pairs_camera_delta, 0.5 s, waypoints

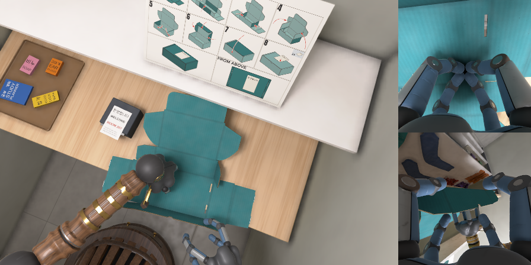R 4 367 1010, -56 -36 75, -72 -24 -65, 100, tips 0 -60 179, 60 0 179, 0 60 179, -60 0 179. L -143 167 1111, -1 23 97, -90 43 -11, 10, tips 0 16 172, 14 0 173, 0 -13 173, -14 0 173. Base. Camera 1134, 0 -22 -97

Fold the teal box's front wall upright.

R: position x=-27 y=-23 z=-18 rotation rx=-0.2 ry=+0.3 rz=+0.7 grip=+1 thumb thumb_x=+0 thumb_y=+0 thumb_z=+0 index index_x=+0 index_y=+0 index_z=+0 middle middle_x=+0 middle_y=+0 middle_z=+0 ring ring_x=+0 ring_y=+0 ring_z=+0 | L: position x=+3 y=-10 z=-9 rotation rx=+0.0 ry=-0.5 rz=-4.0 grip=+26 thumb thumb_x=+0 thumb_y=+12 thumb_z=+6 index index_x=+15 index_y=+0 index_z=+6 middle middle_x=+0 middle_y=-15 middle_z=+6 ring ring_x=-15 ring_y=+0 ring_z=+6 | base forward=+0 left=+0 turn_left=+0.1
